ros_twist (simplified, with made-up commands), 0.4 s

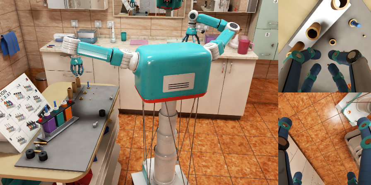R 390 -300 320, 0 0 -100, 0 100 0, 126, tips 0 -73 123, 72 0 123, 0 72 123, -72 0 123. L 369 560 168, -2 0 -100, 92 -38 -2, 22, tips 0 17 123, 17 0 123, 0 -18 123, -18 0 123. Base. Camera -1303 533 868, 86 -22 -47, -24 -97 0

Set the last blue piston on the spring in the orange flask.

right_twist: {linear: {x: 0.000, y: 0.000, z: 0.000}, angular: {x: 0.00, y: 0.00, z: 0.00}}
right_gripper: {position: 0.126}
right_thumb: {thumb_x: 0.000, thumb_y: 0.000, thumb_z: 0.000}
right_index: {index_x: 0.000, index_y: 0.000, index_z: 0.000}
right_middle: {middle_x: 0.000, middle_y: 0.000, middle_z: 0.000}
right_ring: {ring_x: 0.000, ring_y: 0.000, ring_z: 0.000}
left_twist: {linear: {x: 0.147, y: -0.134, z: -0.129}, angular: {x: 0.00, y: -0.01, z: 0.00}}
left_gripper: {position: 0.022}
left_thumb: {thumb_x: 0.000, thumb_y: 0.000, thumb_z: 0.000}
left_index: {index_x: 0.000, index_y: 0.000, index_z: 0.000}
left_middle: {middle_x: 0.000, middle_y: 0.000, middle_z: 0.000}
left_ring: {ring_x: 0.000, ring_y: 0.000, ring_z: 0.000}
cmd_vel: {linear: {x: 0.000, y: 0.000}, angular: {z: 0.000}}
